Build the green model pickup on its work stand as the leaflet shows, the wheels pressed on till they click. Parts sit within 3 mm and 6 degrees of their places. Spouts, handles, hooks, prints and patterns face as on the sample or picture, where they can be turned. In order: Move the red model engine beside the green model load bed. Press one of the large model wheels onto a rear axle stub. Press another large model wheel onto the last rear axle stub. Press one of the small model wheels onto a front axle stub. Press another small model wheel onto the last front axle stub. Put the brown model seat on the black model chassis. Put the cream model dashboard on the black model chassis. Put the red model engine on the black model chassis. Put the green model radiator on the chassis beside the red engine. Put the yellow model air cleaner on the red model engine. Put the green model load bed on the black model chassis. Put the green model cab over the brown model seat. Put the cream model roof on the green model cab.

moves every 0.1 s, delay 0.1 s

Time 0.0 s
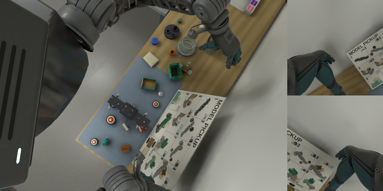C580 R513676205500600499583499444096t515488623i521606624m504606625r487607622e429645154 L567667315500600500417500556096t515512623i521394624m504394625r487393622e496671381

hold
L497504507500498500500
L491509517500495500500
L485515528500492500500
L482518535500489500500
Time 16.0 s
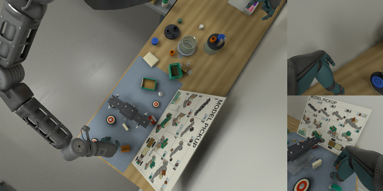C580 R465732236510596527588504453011t515528625i515564625m506544574r490540566e382651296 L626701377483599498423488563045t515496624i515416625m507456574r490460566e545670444

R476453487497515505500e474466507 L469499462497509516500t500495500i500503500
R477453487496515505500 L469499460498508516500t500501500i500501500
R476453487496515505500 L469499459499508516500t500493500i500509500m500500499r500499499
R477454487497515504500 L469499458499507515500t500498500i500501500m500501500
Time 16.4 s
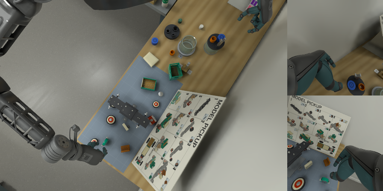C580 R456715231507598520577507437011t515528625i515564625m506544574r490540566e374640299 L613701363463593498434475571036t515489624i515419625m507456574r490460566e553673442

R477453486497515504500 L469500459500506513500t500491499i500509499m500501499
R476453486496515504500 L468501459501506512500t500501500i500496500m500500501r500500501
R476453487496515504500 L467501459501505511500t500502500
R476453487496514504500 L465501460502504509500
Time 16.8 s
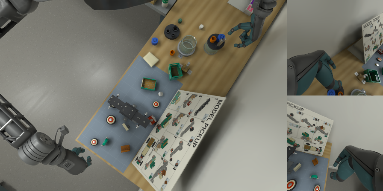C580 R444692224505599512558507419011t515528625i515564625m506544574r490540566e367629305 L597700344444582504449462577028t515484624i515424625m507457574r490459566e568679433

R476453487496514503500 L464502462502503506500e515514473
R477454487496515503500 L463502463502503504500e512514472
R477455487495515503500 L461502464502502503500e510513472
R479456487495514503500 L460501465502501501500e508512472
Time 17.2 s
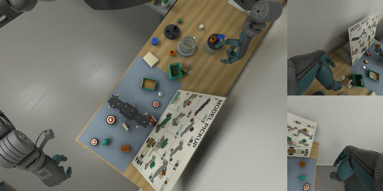C580 R434672219502600506539504408011t515528625i515564625m506544574r490540566e364623308 L581701328437577510457455578033t515486624i515420625m507456574r490460566e574685421

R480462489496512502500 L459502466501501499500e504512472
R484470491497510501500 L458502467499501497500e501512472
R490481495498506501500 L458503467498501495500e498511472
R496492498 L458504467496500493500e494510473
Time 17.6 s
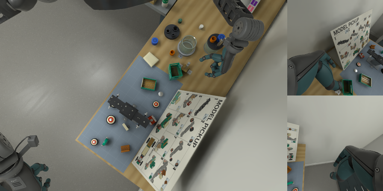C580 R426658215501600500523500403011t515528625i515564625m506544574r490540566e363620309 L563702313439579511457455578034t515486624i515420625m507456574r490460566e575690409

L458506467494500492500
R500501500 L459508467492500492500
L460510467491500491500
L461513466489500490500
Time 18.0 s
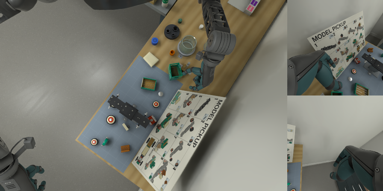C580 R426656214500600499522499403011t515528625i515564625m506544574r490540566e363620309 L548705301448585506453466581034t515486624i515420625m507456574r490460566e572693401

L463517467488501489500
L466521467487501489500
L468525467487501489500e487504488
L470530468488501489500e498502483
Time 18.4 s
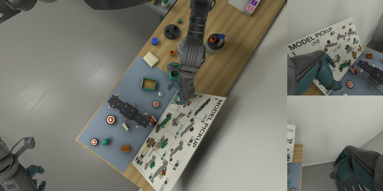C580 R426656214500600499522499403011t515528625i515564625m506544574r490540566e363620309 L533712286462592492450487586034t515486624i515420625m507456574r490460566e566696393

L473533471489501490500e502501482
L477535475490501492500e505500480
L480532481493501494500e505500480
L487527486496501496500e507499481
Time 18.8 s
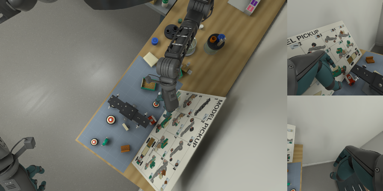C580 R426656214500600499522499403011t515528625i515564625m506544574r490540566e363620309 L521725274475594477452509587034t515487624i515420625m507456574r490460567e565696385

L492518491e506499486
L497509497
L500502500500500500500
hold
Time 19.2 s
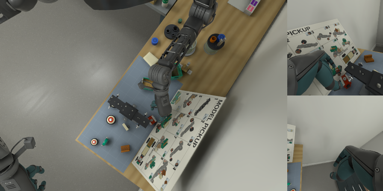C580 R426656214500600499522499403011t515528625i515564625m506544574r490540566e363620309 L517733269478594474453514587034t515487624i515420625m507456574r490460567e567696379

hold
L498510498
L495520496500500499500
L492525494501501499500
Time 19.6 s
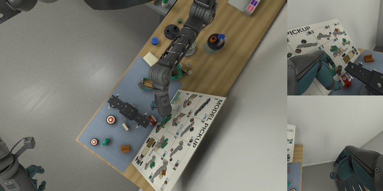C580 R426656214500600499522499403011t515528625i515564625m506544574r490540566e363620309 L517735269479594474454514587034t515487624i515420625m507456574r490460566e567696379

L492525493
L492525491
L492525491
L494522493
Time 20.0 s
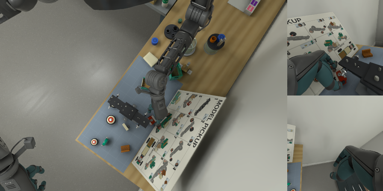C580 R426656214500600499522499403011t515528625i515564625m506544574r490540566e363620309 L513747266479595475455513588034t515487624i515420625m507456574r490460567e561696375

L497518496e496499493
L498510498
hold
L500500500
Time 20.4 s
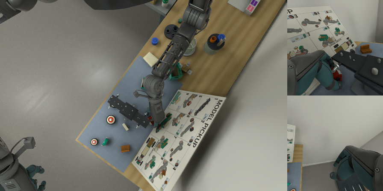C580 R426656214500600499522499403011t515528625i515564625m506544574r490540566e363620309 L512753264479595475455513588034t515487624i515420625m507456574r490460567e560696374

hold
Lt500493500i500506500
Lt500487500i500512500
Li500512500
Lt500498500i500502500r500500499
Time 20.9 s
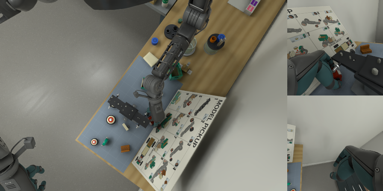C580 R426656214500600499522499403011t515528625i515564625m506544574r490540566e363620309 L512753264479595475455513588025t515481625i515425626m507456574r490460567e560696374

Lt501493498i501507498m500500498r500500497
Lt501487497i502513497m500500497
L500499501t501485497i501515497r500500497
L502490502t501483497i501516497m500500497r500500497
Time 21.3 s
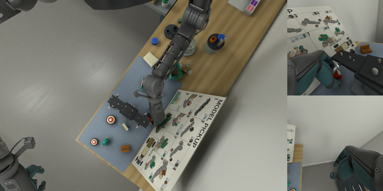C580 R426656214500600499522499403011t515528625i515564625m506544574r490540566e363620309 L512753264479595475455513588024t515480624i516426625m507456572r490459564e560696374

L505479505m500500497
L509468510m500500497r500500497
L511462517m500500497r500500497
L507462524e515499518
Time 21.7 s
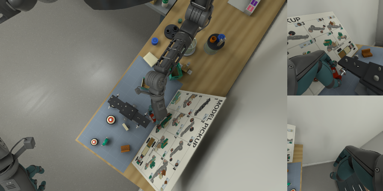C580 R426656214500600499522499403011t515528625i515564625m506544574r490540566e363620309 L514743268479595475454514588024t515480624i515426625m507456569r490459561e563696377

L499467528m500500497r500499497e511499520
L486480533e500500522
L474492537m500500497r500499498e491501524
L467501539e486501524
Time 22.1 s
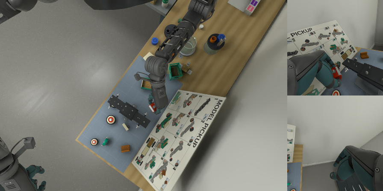C580 R426656214500600499522499403011t515528625i515564625m506544574r490540566e363620309 L512732280479594475455513588024t515480624i515426625m507456566r490459557e567696385

L466504537m500499498r500499499e485500523
L466507537500500499500e484499521
L466509536e484499520
L467513535500500500500e485498519
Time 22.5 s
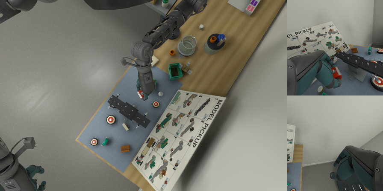C580 R426656214500600499522499403011t515528625i515564625m506544574r490540566e363620309 L497733296480595474455514588024t515480624i515426625m507455563r490458556e561696395

L469518533e486498516
L476525525
L485531516
L493529507
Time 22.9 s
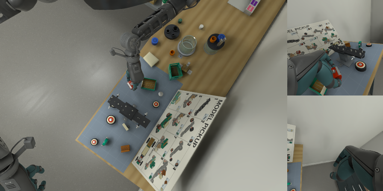C580 R426657214500600499522499403011t515528625i515564625m506544574r490540566e363620309 L486742309480594474455514588024t515480624i515426625m507455563r490457556e555695402

L498523503
L500513500
hold
hold
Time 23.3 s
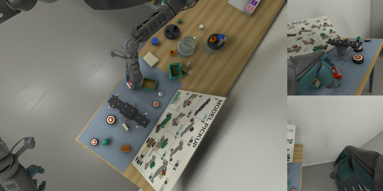C580 R426656214500600499522499403011t515528625i515564625m506544574r490540566e363620309 L485750310479594474455514588024t515480624i515426625m507455563r490457556e553695402

hold
L500503498501498501500
L499505497502497502500
L498506498
L500505500
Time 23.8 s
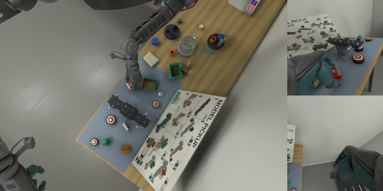C580 R426656214500600499522499403011t515528625i515564625m506544574r490540566e363620309 L484752309478595476452512587024t515480624i515426625m507455563r490457556e552695401

L501504500
hold
hold
hold
R504511510501501497500t501495500i500506501 Lt500488498i502512498m500500499
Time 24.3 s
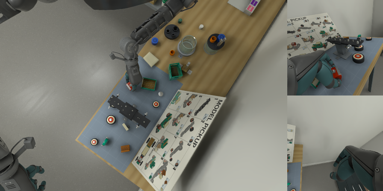C580 R426656214500600499522499403011t515528625i515564625m506544574r490540566e363620309 L484753309478594476452512587024t515480624i515426625m507455563r490457556e552695401

R508523520501501495500t501483500i500518501 L500500500t500496499i501504499m500500499
R510534529502500493500t500480500i499520500 L500498500t500501500i500499500m500500501
R512538533502500492500i500515499 L500494500t500503500i499497500m500500501
R513540535502500492500 L500486500t500505500i499495500
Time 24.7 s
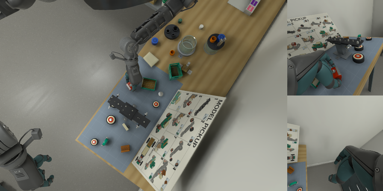C580 R429665221506600501522499402031t515516625i515579626m506544574r490540566e360619314 L484753309478595476452511587026t514481624i515425625m507455563r490457556e552695401

R513540535502501491500i500502500 L501477500500501499500t500507500i500493500m500501505r500501504e504500501
R513540535502501491500 L506467497501503498500t501505500i501496500m500500506r500501505e507500499
R513540535502500491500 L512460493501505497500m500500506r500501505e510500498
R513541535502500491500 L518457490502506496500m500500505r500501505e512500496
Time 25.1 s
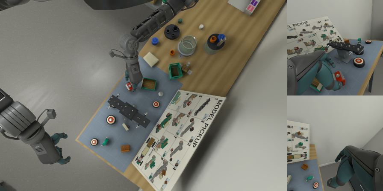C580 R436684238520598503521499402042t515508625i515586625m506544574r490540566e357615322 L486741308479595477455512588035t515487624i515419625m507456568r490459560e555695401

R513541535502500491500 L523458488502506496500m500501505r500501505e514501492
R513540534502500492500 L527459485502506496500e515501489
R513541534502501492500 L529459485502506495500e514502486
R513541534502501491500 L529460485503506495500r500500501e513501483
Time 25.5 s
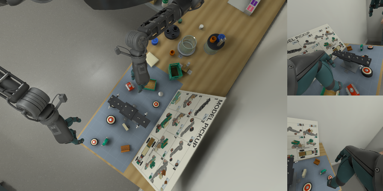C580 R441699251530595506521499402042t515508625i515586626m506544574r490540566e357615323 L495726304483597481462512592035t515488624i515419625m507456574r490460565e559696399

R514541534502500491500 L528460485503507496500e513501481
R513542533502500492500 L529460484502507496500e512501479
R513542533502501492500 L530461485502506496500e511501476
R513542533502501492500 L529461485503506496500
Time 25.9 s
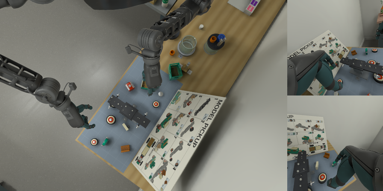C580 R448719267543590508520499402042t515508625i515586626m506544574r490540566e358623320 L509706296488598486473510596035t515488624i515419625m507456574r490460566e566696388

R513542531502500492500 L529461485503507496500
R512543527502500492500 L529461484503507496500
R511542523502500492500 L530462484503506497500
R508536514501500494500e511529495 L529461484502506497500
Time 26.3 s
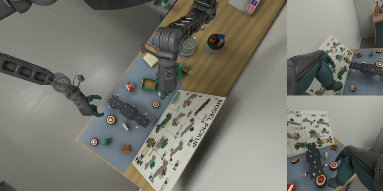C580 R453735278553584511520500402042t515508625i515585626m506544574r490540566e361633317 L520692291492599491482508598035t515488624i515419625m507456574r490460566e568696378

R505527506500500497500 L529461485502507496500e518487458
R503515500 L529461484503507496500e526482454
R501506500500501499500 L531462484503506496500e520481456
L528464485503506497500e511482463
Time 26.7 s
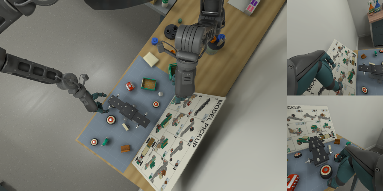C580 R456747282558581511520500402042t515508625i515585626m506544574r490540566e364643316 L535673283497600496493504600035t515488624i515419625m507456574r490460566e577689357

L526468487503505498500e508483467
L522473489503504498500e511483473
L516480491502503498500e521480480
L508489495501502499500e519485490
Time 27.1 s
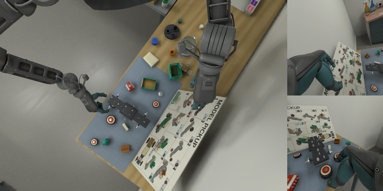C580 R456747282558581511519499402042t515508625i515585626m506544574r490540566e364643316 L545662278500600500499500600035t515488624i515419625m507456574r490460566e580683347

R501500500 Le509494497
hold
L499500500
hold
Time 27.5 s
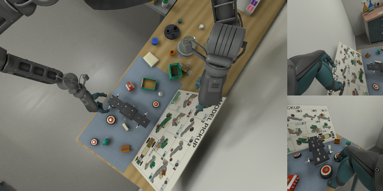C580 R456747282558581511519499402042t515508625i515585626m506544574r490540566e364643316 L547659277501600501501499600035t515488624i515419625m507456574r490460566e585680344

hold
L500500500
R499500499
hold
hold
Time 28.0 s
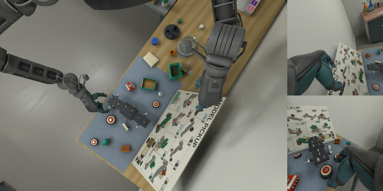C580 R456747282558581511519499402042t515508625i515585626m506544574r490540566e364643316 L547659277501600501501499600035t515488624i515419625m507456574r490460566e584679344

hold
R502508500
R506516500
R514515502
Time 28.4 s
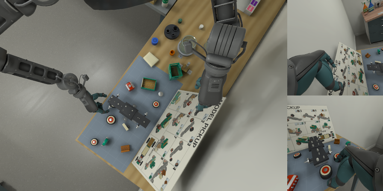C580 R456748281558581511519499402042t515508625i515585626m506544574r490540566e365644316 L547659277500600501501499600035t515488624i515419625m507456574r490460566e584679344

R518509503
R517506503
R514505503499500501500
R508503502
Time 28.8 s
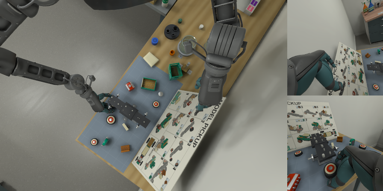C580 R462753282558580511519499402042t515508625i515585626m506544574r490540566e369650314 L547659277501600501501499600035t515488624i515419625m507456574r490460566e584679344

R503501501500500500500
hold
hold
Rt500505500i500495500
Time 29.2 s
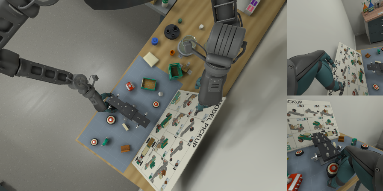C580 R464754283558581510519499402042t515508625i515585626m506544574r490540566e370652314 L547659277501600501501499600035t515488624i515419625m507456574r490460566e584679344

Rt500511500i500489500
Ri500489500
Rt500510500i500489500
Rt500498500i500498500
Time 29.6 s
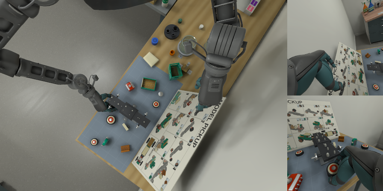C580 R464754283558581510519499402030t514516625i515576626m506543574r490540566e370652314 L547659277501600501501499600035t515488624i515419625m507456574r490460566e584680344

Rt501505499i501492499m500500499r500500499
Rt501513498i502485497m500500497r500500497
Rt501519497i502482496
R498500501t501518497m500500497r500500497
R490498505t501521496i502481496m500500497r500500497
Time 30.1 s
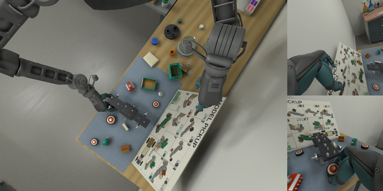C580 R464754283558581510519499402028t515516625i515574625m506544571r490540563e370652314 L547659277501600501501499600035t515488624i515419625m507456574r490460566e584680344

R480493509m500500497
R475483511m500500497r500500497
R477471509m500500497r500501497
R483459506
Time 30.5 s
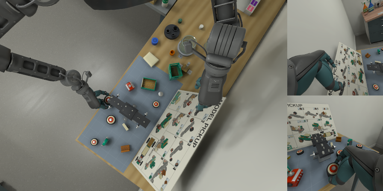C580 R456749287558581510519499402028t515516624i515575625m506544568r490540560e365646317 L547659277500600501501499600035t515488624i515419625m507456574r490460566e584680344

R488451504t502520496m500500497r500501497
R492450504499499501500
R495453503497499502500
R504462503492498505500i502480495m500501498r500501499
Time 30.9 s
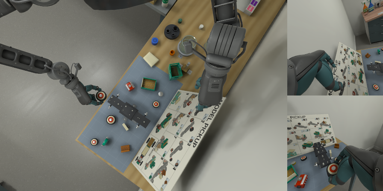C580 R451729289557582510519498402028t515517624i515575625m506544565r490542557e358629321 L547659277500600501501499600035t515488624i515419625m507456574r490460566e584680344

R513473503489496509500
R522485503487495511500
R527493502487494512500
R531498502487494513500
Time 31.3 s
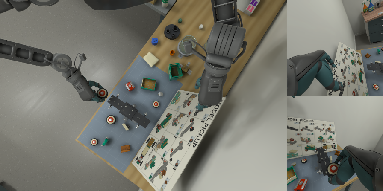C580 R457719290545589498526485404028t515516624i514574625m506545563r490542556e357623322 L547659277501600501501499600035t515488624i515419625m507456574r490460566e584680344

R532500501488494513500e514538485
R531501501488494513500e518539483
R531502501488494513500
R531503502488494513500
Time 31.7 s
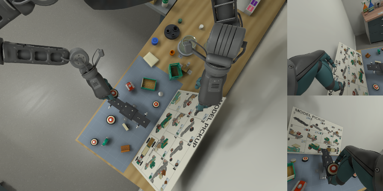C580 R469719290527595485537475411028t515516624i514574625m506545563r490542556e363639316 L547659277501600501501499600035t515488624i515419625m507456574r490460566e584679344

R531504502489495513500
R530505501489495514500t500519497r500501500
R531505501490494514500
R531505501490494514500e539534486
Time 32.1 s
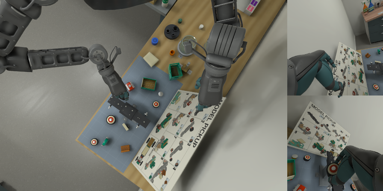C580 R481721290510595471550470418028t515516624i514574625m506545563r490543556e375657311 L547659277501600501501499600035t515488624i515419625m507456574r490460566e584679344

R530506500490494515500e541531486
R530506500490494515500e543528489
R530507500491495515500e543525491
R530508501492495515500
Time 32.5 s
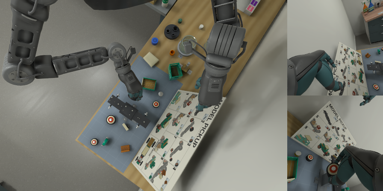C580 R494724289492590458562472427029t514516625i514574625m506545563r490543556e392670305 L547659277501600501501499600035t515488624i515419625m507456574r490460566e584679344

R530509500492495515500
R530509499492495516500t501521496i503481496
R530510499492495516500
R529511499493495516500e545510496
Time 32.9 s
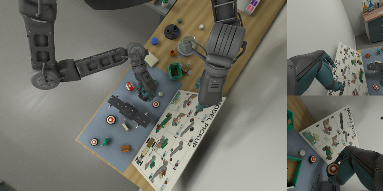C580 R506727289475581447573479435029t514516625i515574625m506545563r490543556e411679303 L547659277501600501501499600035t515488624i515419625m507456574r490460566e584679344

R527513497493496516500
R523514492493496516500
R517516488494496516500
R504512482495497514500
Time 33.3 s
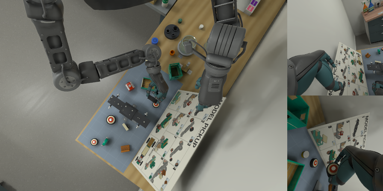C580 R516733286461567437580492441028t514516624i515574625m506545563r490543556e429683302 L547659277501600501501499600035t515488624i515419625m507456574r490460566e584679344

R493507478496498510500
R486504478498499506500
R487502481
R493500489
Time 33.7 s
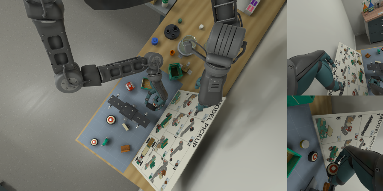C580 R512735276454558433582500443028t514516624i515574625m506545563r490543556e430681300 L547659277501600501501499600035t515488624i515419625m507456574r490460566e584680344

hold
hold
hold
R499500500
R499500499
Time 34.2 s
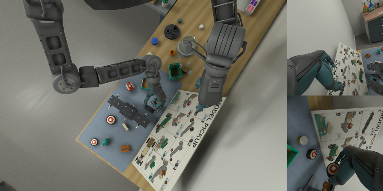C580 R512735275454559433582500443028t514516624i515574625m506545563r490543556e429680299 L547659277501600501501499600035t515488624i515419625m507456574r490460566e584680344

R498500496500502500500
R497500495t503520496e501497497
R497500496
R498500496
